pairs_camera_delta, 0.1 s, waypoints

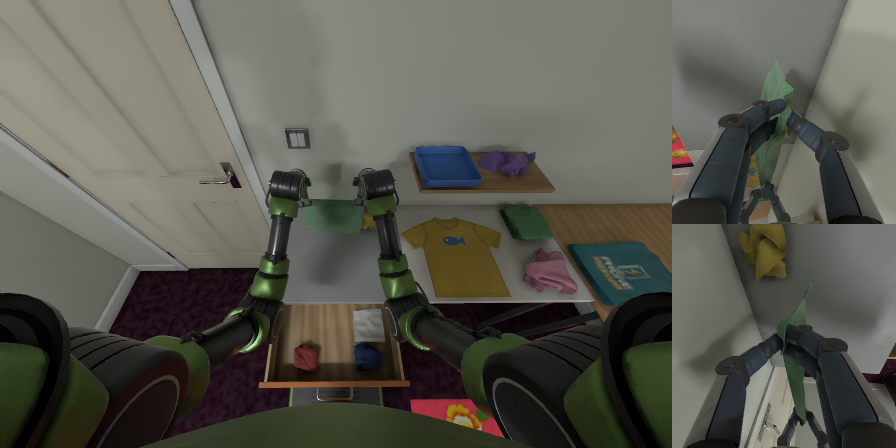R 86 -89 824, -13 36 93, -7 93 -37, 0, tips 0 -7 146, 12 4 147, -12 3 147. L -109 -88 824, 12 35 93, -10 -93 36, 0, tips 0 5 147, 12 -6 148, -12 -5 148. Base. Head 0 55. Camera 1701, 0 -57 -82

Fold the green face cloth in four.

R: position x=+0 y=-24 z=-35 grip=+1 thumb thumb_x=+0 thumb_y=+13 thumb_z=-6 index index_x=+0 index_y=-10 index_z=-5 middle middle_x=+0 middle_y=-10 middle_z=-5 | L: position x=+0 y=-24 z=-35 grip=+1 thumb thumb_x=+0 thumb_y=-16 thumb_z=-8 index index_x=+0 index_y=+14 index_z=-6 middle middle_x=+0 middle_y=+15 middle_z=-6 | base forward=+0 left=+0 turn_left=+0.0 | head pan=-0.3 tilt=+0.1
